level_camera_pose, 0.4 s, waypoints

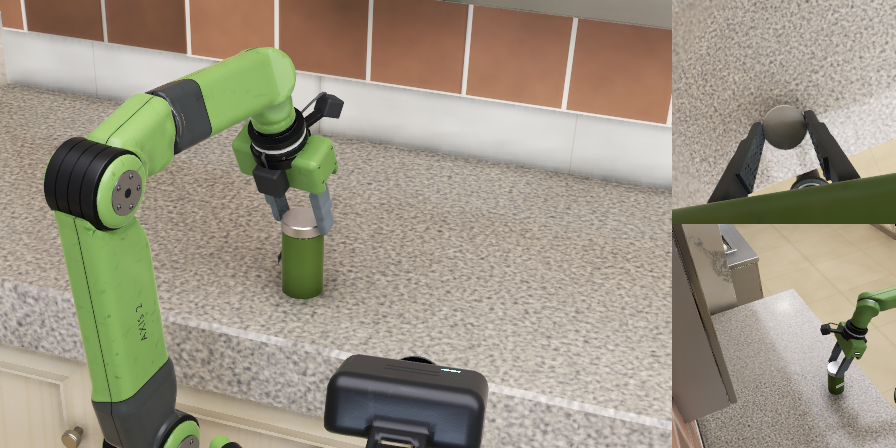R -23 663 1179, 19 92 35, 88 0 -48, 51. Camera 758, 1 49 87, 100 -2 0
R494666545519592535588500452051

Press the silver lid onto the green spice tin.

R494670545518593533588500452038
